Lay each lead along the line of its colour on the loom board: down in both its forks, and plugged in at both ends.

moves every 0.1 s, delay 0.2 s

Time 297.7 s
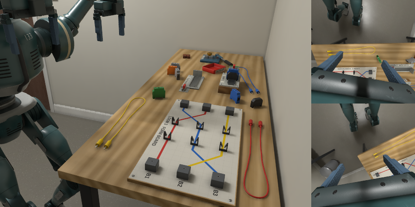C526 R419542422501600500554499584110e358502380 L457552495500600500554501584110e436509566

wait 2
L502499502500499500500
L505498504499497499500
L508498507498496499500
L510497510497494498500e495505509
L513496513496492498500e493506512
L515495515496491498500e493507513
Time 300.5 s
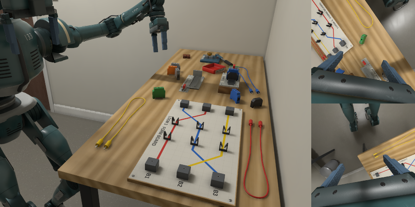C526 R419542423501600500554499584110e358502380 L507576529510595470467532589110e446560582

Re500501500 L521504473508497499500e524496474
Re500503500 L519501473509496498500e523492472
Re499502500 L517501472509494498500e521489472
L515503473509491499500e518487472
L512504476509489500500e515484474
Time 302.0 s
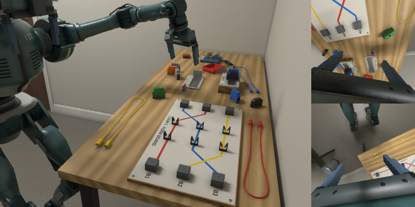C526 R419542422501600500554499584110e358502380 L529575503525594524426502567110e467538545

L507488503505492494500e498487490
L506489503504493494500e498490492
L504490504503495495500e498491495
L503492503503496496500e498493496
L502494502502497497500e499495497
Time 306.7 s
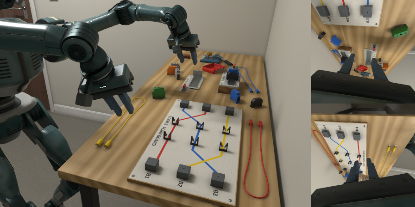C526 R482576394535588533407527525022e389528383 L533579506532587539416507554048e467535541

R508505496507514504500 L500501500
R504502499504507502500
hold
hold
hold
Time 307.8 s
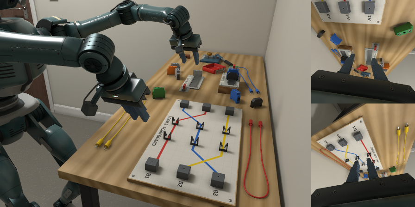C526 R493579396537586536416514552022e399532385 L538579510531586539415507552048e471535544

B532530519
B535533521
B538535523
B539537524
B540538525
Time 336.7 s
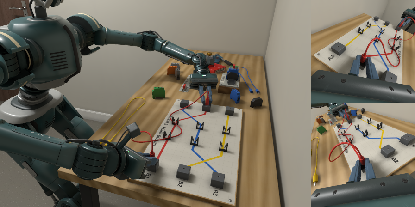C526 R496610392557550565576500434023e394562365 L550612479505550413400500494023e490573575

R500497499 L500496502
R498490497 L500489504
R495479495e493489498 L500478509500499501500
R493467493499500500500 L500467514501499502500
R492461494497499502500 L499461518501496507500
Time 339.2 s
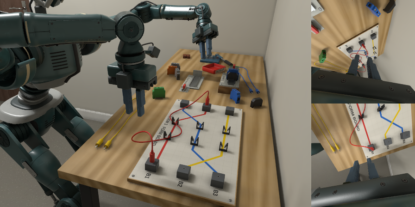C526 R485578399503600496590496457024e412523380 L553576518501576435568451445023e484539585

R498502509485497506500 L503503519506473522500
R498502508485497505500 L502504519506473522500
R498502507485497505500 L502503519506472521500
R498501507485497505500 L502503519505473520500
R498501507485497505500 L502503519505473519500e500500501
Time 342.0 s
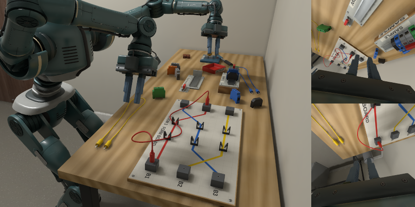C526 R481580418485586452591493459024e423515416 L566579540494586449598514511023e501535597

B500536477
B500537476
B499539475
B499540475
B499540475
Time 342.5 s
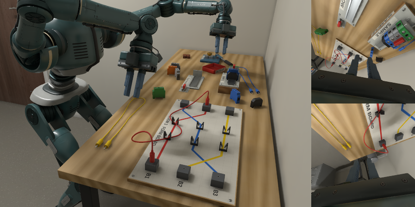C526 R480580428481586453588493452024e422515428 L575579542490586449599514503023e512535604

B500540474
B500540474
B500540474
B499540475
B499539475
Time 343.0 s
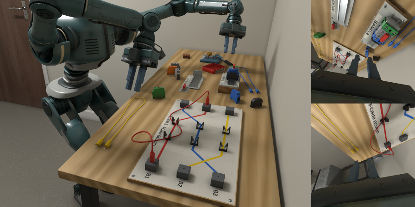C526 R480580439477586455583493444024e422515445 L586579544485586451599514494023e529535611

B499538476
B500537476
B500536477
B499534478
B499532479
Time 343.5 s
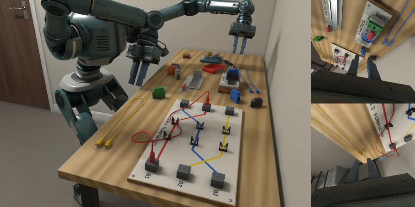C526 R481579450473586457577493437024e424515462 L596579545480586452598514485023e546535617

R500500500 B499530481
B500529482
L500500500 B500527483
B499524485
B499521487
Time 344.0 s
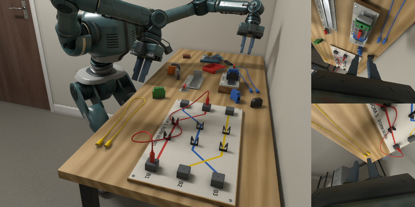C526 R484579460470586460572493431024e428515477 L605579546477586454596514477023e562535621

B499518488
B500515490
R500500500 B500513492
B500510494
B500507495
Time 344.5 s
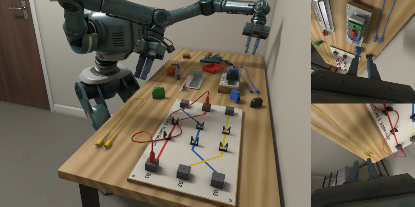C526 R485580465468586461569493428024e430515485 L610579545475586455595514473023e570535623

hold
hold
hold
hold
hold
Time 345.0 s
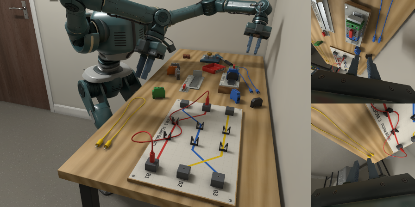C526 R485579466468586461568493427024e430515486 L610579545474586455595514472023e572535623

L500505498
L501512496
L502522492
L503529489
L503533488
L504535487
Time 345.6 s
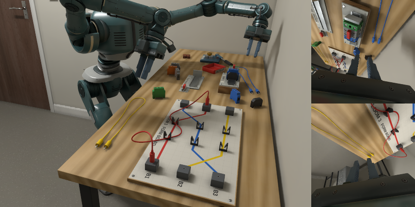C526 R485579466468586461568493427024e430515486 L611584543474586455595514472023e572537622

L503536488
L503537489
L502536492
L502533495
L501525497
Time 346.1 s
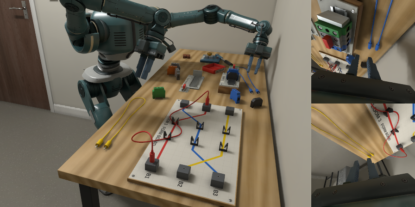C526 R485579466468586461568493427024e430515486 L613605537474586455595514472023e574548613

L500517498
L500508499500500500500
hold
hold
hold
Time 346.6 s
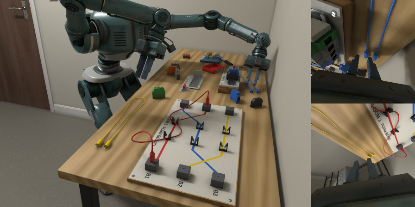C526 R485579466468586461568493427024e430515486 L613615535474586455595514472023e574552611

L502501500
L504503499500501500500
L503504499
L501505499
L500506500
L500506500
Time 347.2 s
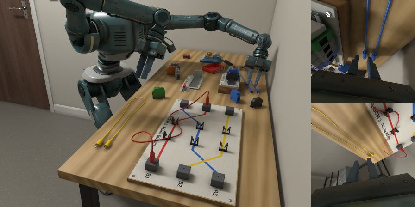C526 R485580466468586461568493427024e430515486 L614616535474586456595514471023e574554609

L500505499
L500505498
L500505497
L499504496
L499503495
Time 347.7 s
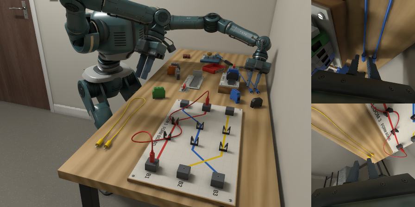C526 R485579466468586461568493427024e430515486 L614619535474586456595514471023e574555608

L499503495
L499503496
L499503496
L499503496
L499503496
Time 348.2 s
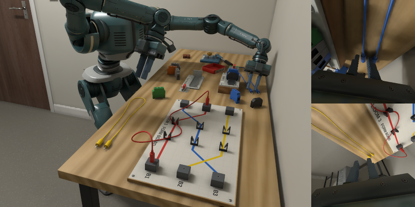C526 R485579466468586461568493427024e430515486 L614620532474586456595514471023e574557605

L500500500
hold
hold
hold
hold
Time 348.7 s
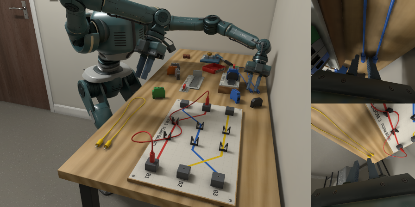C526 R485579466468586461568493427024e430515486 L613621532474586456595514471023e573557605

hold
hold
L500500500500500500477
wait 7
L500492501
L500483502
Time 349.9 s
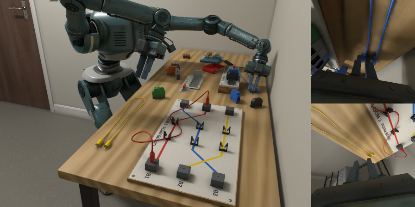C526 R485579466468586461568493427024e430515486 L613621532474586456595514471012e573557605

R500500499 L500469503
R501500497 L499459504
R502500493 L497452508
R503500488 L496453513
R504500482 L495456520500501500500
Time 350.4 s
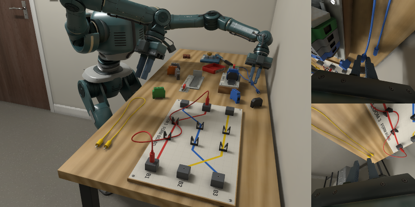C526 R485579465468586461568493427024e430515486 L613606533474586456595514471014e574548610

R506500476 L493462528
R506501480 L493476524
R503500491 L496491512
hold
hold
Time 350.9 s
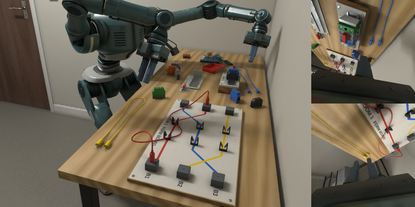C526 R488580456468586461568493427024e433518485 L610588543474586456595513471000e573540623

R500500500 L500505497500501500523
L501511494
L501521489500502500500
L502528485500504500500
L502534483500505500500
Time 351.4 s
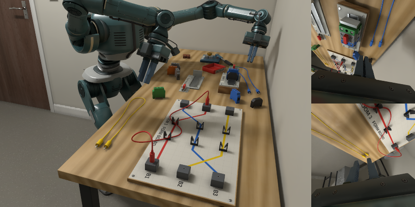C526 R488579455468586461568493427024e433518485 L610591542473586456594514469012e574542620

L502535484500504500500
L501535487500504500500
L501533490500503500500
L501526494500502500500
L500517498500502500500
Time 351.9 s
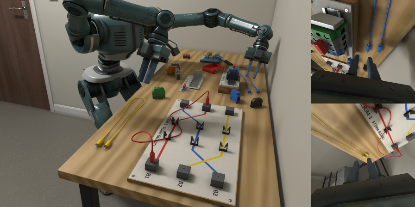C526 R488579456468586461568493427024e433518485 L611609535469586459591514462023e574552608

L500508499
hold
L500500500
hold
hold
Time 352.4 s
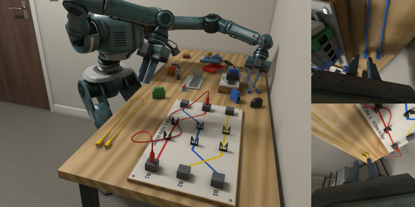C526 R488580456468586461568493427024e433518485 L611615533468586460590514460023e573555605

L502500501
L503500502499499500500
L501503501
L500505500
L500506500
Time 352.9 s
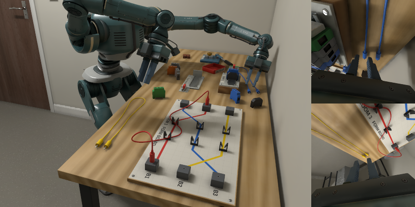C526 R488580455468586461568493427024e433518485 L612615534469586459591514460023e573555606

L500505500
L500505499
L499505498
L499505496
L498504496
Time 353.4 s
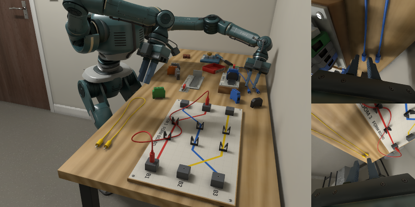C526 R488579456468586461568493427024e433518485 L612618534469586459591514460023e573557605

L498503495
L499503496
L499503496
L498503496
L498503496
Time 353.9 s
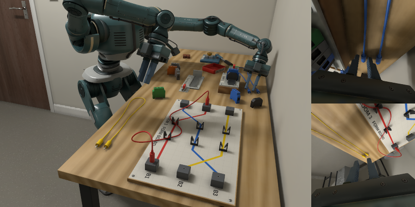C526 R488580456468586461568493427024e433518485 L611620532469586459591514460023e573558603

L499503496
L500500500
hold
hold
hold
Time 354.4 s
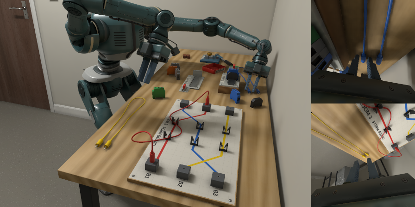C526 R488580456468586461568493427024e433518485 L610621531469586459591514460023e573559603

hold
hold
hold
L500500500500500500477
hold
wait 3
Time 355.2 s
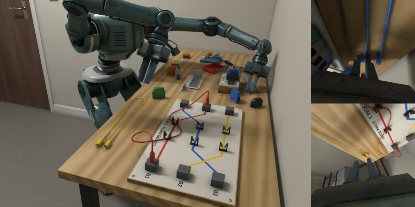C526 R488580456468586461568493427024e433518485 L610621530469586459591514460013e573559602

hold
L500492501
L500483502
R500500499 L500470504
R500500498 L500460506
R501500496 L500454510
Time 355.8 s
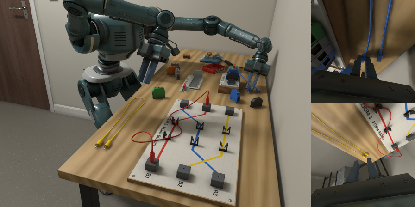C526 R488580455468586461568493427024e433518485 L610616531469586459591514460013e573555605

R502500493 L500454516500501500500
R503500489 L500458524
R504500485 L500462531
R504500483 L500471538
R504500483 L500479544
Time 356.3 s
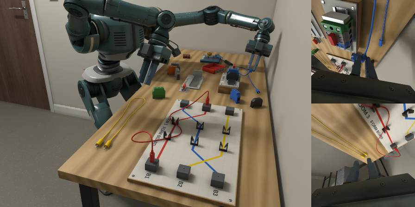C526 R489580451468586461568493427024e434520484 L610593540469586458591513460013e574543617

R504500483 L500488548500500500500
R504500484 L501495550
R504500484 L501500551501500500500e493502542
R504500484 L500502551
R504500484 L500503551
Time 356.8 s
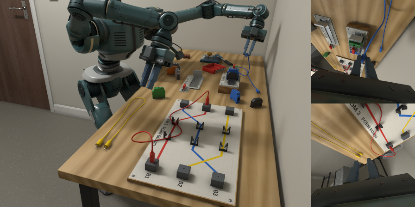C526 R491580443468586461568493427024e437522484 L610585561469585458591513460013e573542636

R504501485 L500504551
R504500485 L500504551
R504500485 L500502551
R504500485500499500500 L500498549
R504500485 L500495544
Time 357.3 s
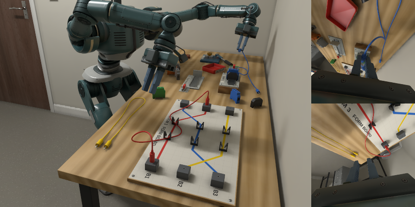C526 R493580434468586461568493427024e442526483 L610587591469585458591514460013e566549659

R503500488 L500494533
R502500492 L500496522
L500497510
L500499503
R500500499
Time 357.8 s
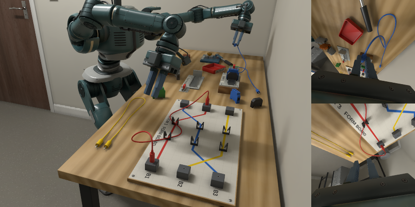C526 R495580428468586461569493428024e446529484 L610585609469585459591514460013e562553667

hold
R500500500
hold
L500500499
L500500497 B500501502
L499500495500501499500 B500502504
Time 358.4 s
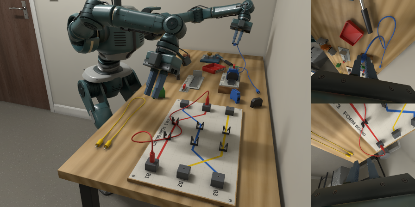C526 R495580428468586461569493428024e446529484 L610585609469586459591514460013e562553666

L499500493 B500503505
L498500491500501500500 B500503506
L498499489500501500500 B500504507
L497500488500502500500 B500504508
L497500486 B500505509
